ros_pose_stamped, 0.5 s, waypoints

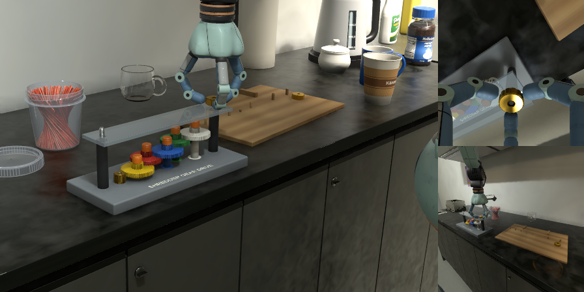R 346 279 107, 0 1 -100, -85 -53 -1, 34, tips 0 -25 132, 22 12 133, -22 12 133. Base. Camera -505 1048 447, 69 -64 -34, -67 -74 3
pose: {position: {x: 0.3457, y: 0.2795, z: 0.1065}, orientation: {x: -0.873, y: 0.487, z: 0.001, w: 0.004}}
gripper: {position: 0.0339}
thumb: {thumb_x: 0.0000, thumb_y: -0.0251, thumb_z: 0.1324}
index: {index_x: 0.0217, index_y: 0.0119, index_z: 0.1327}
middle: {middle_x: -0.0217, middle_y: 0.0124, middle_z: 0.1326}
base: {forward: 0.0000, left: 0.0000, turn_left: 0.000}

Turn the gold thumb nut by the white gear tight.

pose: {position: {x: 0.3457, y: 0.2794, z: 0.1065}, orientation: {x: -0.827, y: 0.563, z: 0.000, w: 0.004}}
gripper: {position: 0.0243}
thumb: {thumb_x: 0.0000, thumb_y: -0.0228, thumb_z: 0.1326}
index: {index_x: 0.0192, index_y: 0.0110, index_z: 0.1321}
middle: {middle_x: -0.0153, middle_y: 0.0081, middle_z: 0.1327}
base: {forward: 0.0000, left: 0.0001, turn_left: 0.000}
